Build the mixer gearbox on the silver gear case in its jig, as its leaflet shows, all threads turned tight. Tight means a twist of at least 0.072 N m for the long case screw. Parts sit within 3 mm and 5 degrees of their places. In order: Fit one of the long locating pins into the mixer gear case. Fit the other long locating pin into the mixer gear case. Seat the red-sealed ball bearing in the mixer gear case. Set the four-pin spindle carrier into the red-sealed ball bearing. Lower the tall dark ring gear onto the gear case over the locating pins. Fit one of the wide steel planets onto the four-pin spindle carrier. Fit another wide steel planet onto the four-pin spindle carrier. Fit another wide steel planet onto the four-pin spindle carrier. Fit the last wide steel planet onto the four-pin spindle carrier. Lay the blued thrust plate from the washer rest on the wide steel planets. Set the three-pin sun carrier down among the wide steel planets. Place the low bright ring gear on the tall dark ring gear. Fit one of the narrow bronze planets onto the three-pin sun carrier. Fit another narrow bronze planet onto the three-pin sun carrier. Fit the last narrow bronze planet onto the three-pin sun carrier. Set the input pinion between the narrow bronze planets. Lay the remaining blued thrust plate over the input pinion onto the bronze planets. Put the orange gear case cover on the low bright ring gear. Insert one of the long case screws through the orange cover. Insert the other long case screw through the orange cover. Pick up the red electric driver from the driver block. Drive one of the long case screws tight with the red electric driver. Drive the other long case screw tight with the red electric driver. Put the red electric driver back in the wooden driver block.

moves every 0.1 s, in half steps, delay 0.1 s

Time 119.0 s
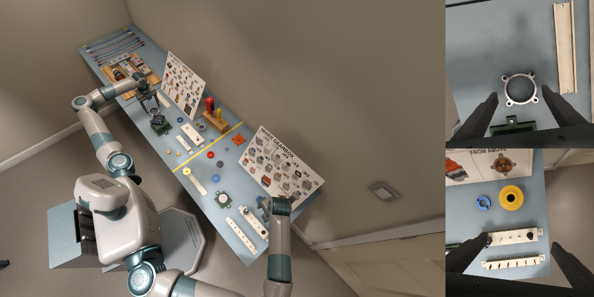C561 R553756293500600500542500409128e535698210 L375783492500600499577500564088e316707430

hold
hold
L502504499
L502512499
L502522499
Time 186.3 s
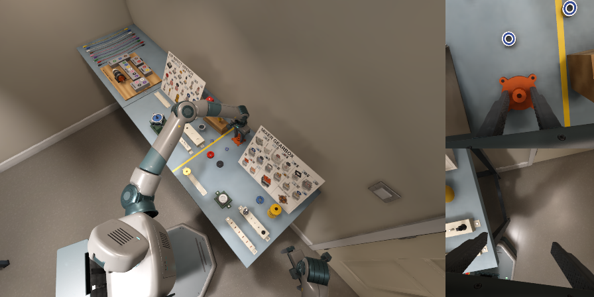C561 R574753243500600500534500406128e548697162 L528788430500600500436500577030e454684403

L498498497500500500490
L498498497500500500490
L499496498500500500490
hold
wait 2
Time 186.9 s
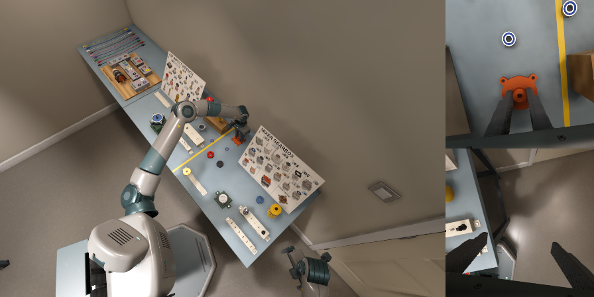C561 R574753243500600500534500406128e548697162 L527788430500600500436500577027e455684403

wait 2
L495474496
L486448495500498500500
L469416491500494500500
L445398485500492500500
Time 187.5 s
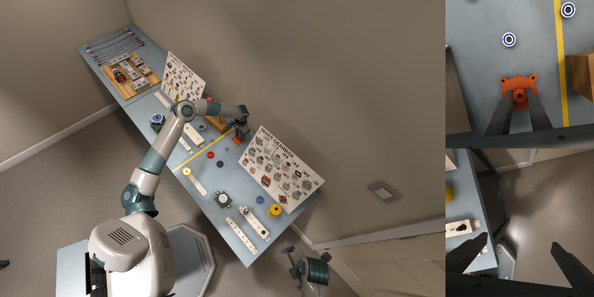C561 R574753243500600500534500406128e548697162 L527784430500600500436500576027e452680403

L416402482500486500500
L392418479500484500500e388442516
L374442479500480500500
L366458481498478501500
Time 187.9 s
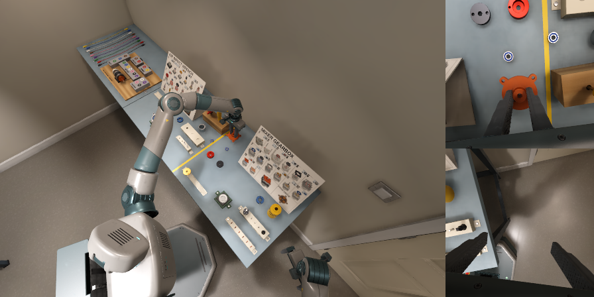C561 R574753243500600500534500406128e548697162 L514769427501600501430500571027e434669405

L359468486500476503500
L359470488500476503500
L357472492500476503500
L357472497498476501500
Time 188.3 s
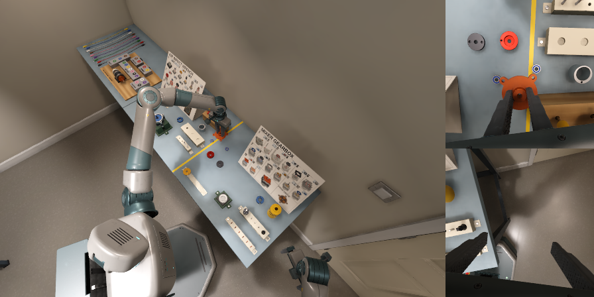C561 R574753243500600500534500406128e548697162 L495765425501600501422500563027e416666406

L361474502500476503500
L367474507500478503500e379500486
L366474513500478503500e390486473
L364472519500476503500e393478464
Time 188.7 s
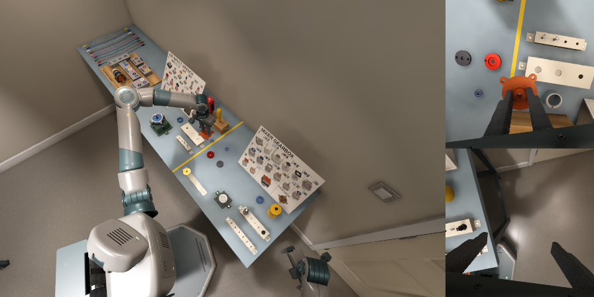C561 R574753243500600500534500406128e548697162 L473761426501600500415501553027e392668406

L360472524500476503500
L359470530500476503500
L361470536500476503500
L362470540501474502500
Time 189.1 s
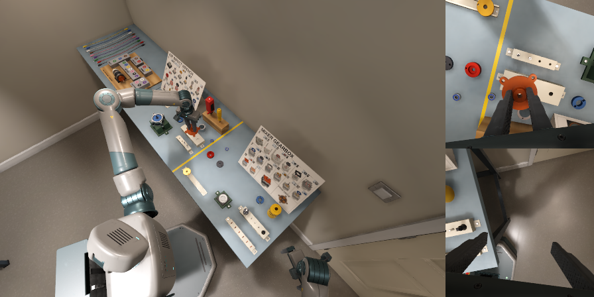C561 R574753243500600500534500406128e548697162 L451757429501600500409501541027e374665399

L363470546501474502500
L364470551501474502500
L366472557500476503500
L368474563501476502500
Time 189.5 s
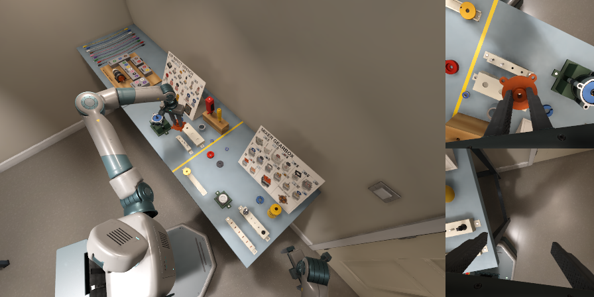C561 R574753243500600500534500406128e549697162 L430752436501600500404501528027e361661391

L373476567501476502500
L375478570501476502500
L383482570501478502500
L393488567501480502500
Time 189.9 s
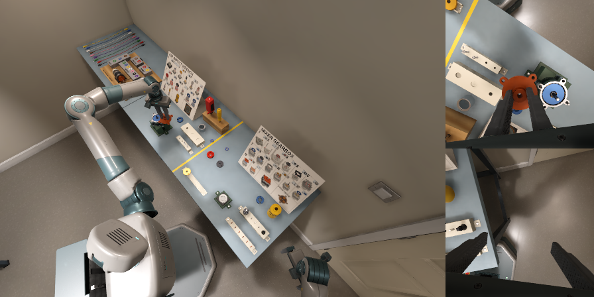C561 R574753243500600500534500406128e549697162 L410749447501600500401501515027e354660385

L416504555501484502500
L441522538
L466524522501494502500
hold
